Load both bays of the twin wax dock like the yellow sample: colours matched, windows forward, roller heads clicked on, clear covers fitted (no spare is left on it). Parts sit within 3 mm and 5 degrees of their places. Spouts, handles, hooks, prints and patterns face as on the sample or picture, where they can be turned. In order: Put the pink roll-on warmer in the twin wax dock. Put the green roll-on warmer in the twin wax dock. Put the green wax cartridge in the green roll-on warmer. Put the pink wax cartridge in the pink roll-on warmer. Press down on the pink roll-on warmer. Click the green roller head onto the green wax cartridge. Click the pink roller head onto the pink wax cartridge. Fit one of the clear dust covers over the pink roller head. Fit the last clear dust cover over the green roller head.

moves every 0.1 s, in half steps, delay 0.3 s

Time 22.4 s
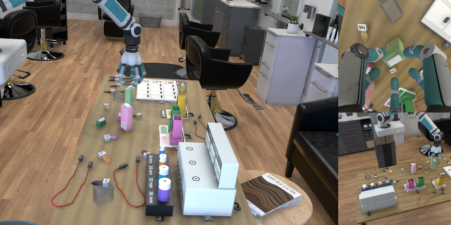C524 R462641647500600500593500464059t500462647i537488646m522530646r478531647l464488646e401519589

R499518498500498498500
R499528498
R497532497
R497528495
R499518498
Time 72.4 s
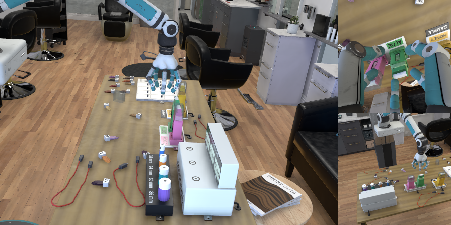C524 R498627597500600499594501535068t500458646i541487647m524534647r476534647l460487647e415515564

R436516583500476500500
R436514583502476500500
R436514581502476500500
R436514581500474500500
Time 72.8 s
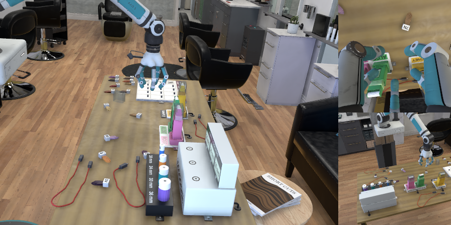C524 R484631616500600499585501553068t500458646i540487646m524534647r476534647l460487647e410513573

R436516581500474500500
R438516581502476500500
R438516581502476500500
R436520581502476500500
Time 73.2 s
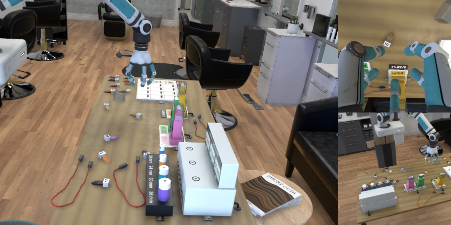C524 R471635635500600499573501568068t500458646i540487646m524534647r476534647l460487647e404515583

R437526579500476500500
R441532578500474500500
R445540571502474500500
R455548555502476500500
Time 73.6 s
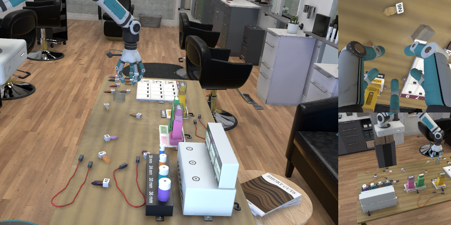C524 R457640654500600499559501580068t500458646i540487646m524534647r476534647l460487647e399520592

R467552539502478499500
R481544520502480499500
R492528506502486500500
R496512499
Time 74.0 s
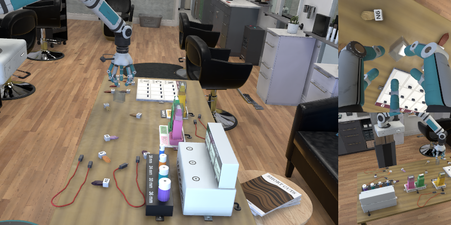C524 R448651667500600499543500590068t500458646i540487647m524534647r476534647l460487647e395530601

R499502498500498500500
hold
hold
R495514495
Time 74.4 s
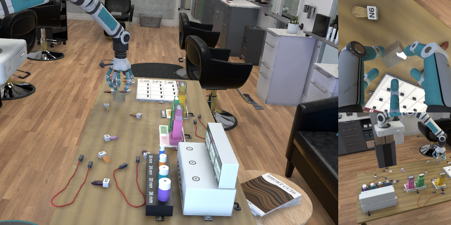C524 R447655668500600500537500593068t500458646i540487647m524534647r476534647l460487647e396533602

R496530493
R495538495500502500500
R497534497
R499526498
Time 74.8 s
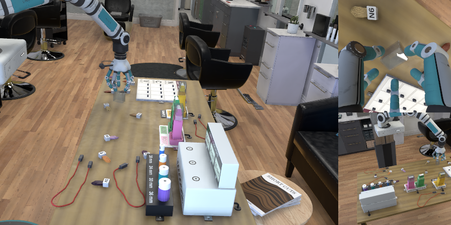C524 R446659668500600500537500593068t500458646i540487647m524534647r476534647l460487647e396535602

R499516498502500499500
hold
R499500498
hold
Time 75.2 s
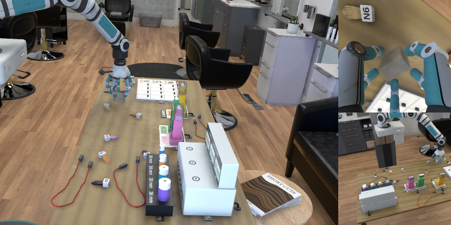C524 R446665668500600500538500593068t500458646i540487647m524534647r476534647l460487647e397540603

Rt500503500i497501500m498497500r502496500l503501500
Rt500504500i495502500m497495500r503495500l505502500
Rt500504500r503495500
Rt500504500i495502500m497495500r503495500l505502500
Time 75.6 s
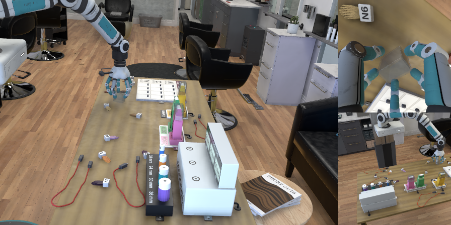C524 R446666668500600500538500593067t500458646i539487647m524533647r476533647l461487647e397540603

Rt500504500i495501500m497496500r503495500l505501500
Rt500504500i498500500m497496500r504495500l502500500
Rt500504501i500499500m497496500r504496500l500499500
Rt500504501m497496500r504495500
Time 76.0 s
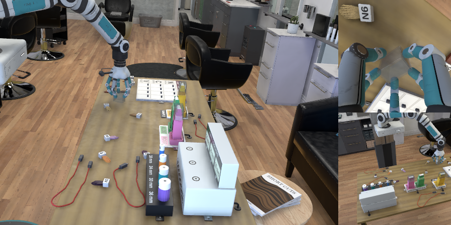C524 R446666668500600500538500593054t500464646i535489647m521528647r480527647l465489647e397540603

Rt500505501m497496500r504495500
Rt500506500m496496500r504495500
Rt500506499m496495499r504494499
Rt500507499m496495499r502497499
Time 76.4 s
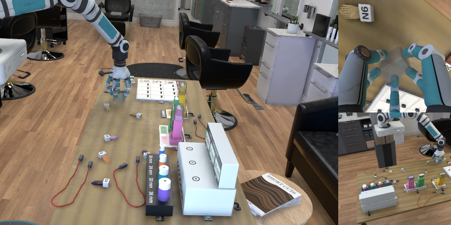C524 R446666668500600500538500593043t500469647i536488647m517524647r484523647l465488647e397540603

Rt500504498i495502498m498496498r503495497l505502498
Rt500510495i486505495m493489494r508488493l514505495
Rt500516492i478508491m488483489r513481488l522507491
Rt500518491i477508490m488481488r514480487l523508490
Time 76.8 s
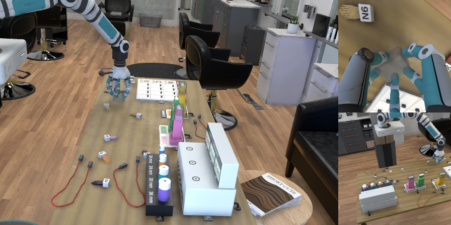C524 R446666668500600500538500593036t500472648i535488647m515521647r486521647l465488647e397540603

R499490498l522507491
R499478498500502500500m492482490r510480488
R499458496500508500500i477507490l521506491
R502438492500516500500r509480488
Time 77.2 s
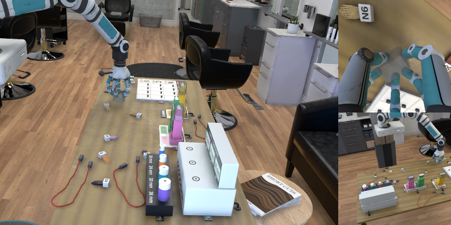C524 R446665668500600500538500593032t500473646i534489646m512520645r489519646l467490646e397540603

R512420484500520500500
R523412473500524500500
R535412459500526502500t500517492m493482490r508480488l522505491
R546422448500526502500
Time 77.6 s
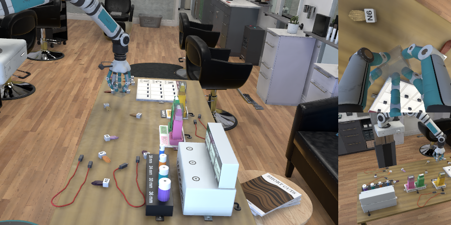C524 R448653666500600500547500588032t500473646i534489646m512520645r489519646l467490646e396530600

R555434437498524500500
R560446433498524500500m494482490r507479489
R563456429500526500500
R566466426500526500500
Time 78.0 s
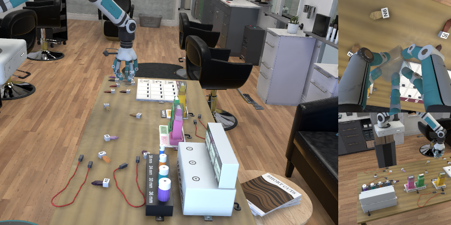C524 R458636656500600500563500577032t500473647i534489646m512519645r489519646l467489646e398519592

R568472424498526500500
R568476424498524500500m495482491r507480489
R568476424500524500500
R569476422500526500500
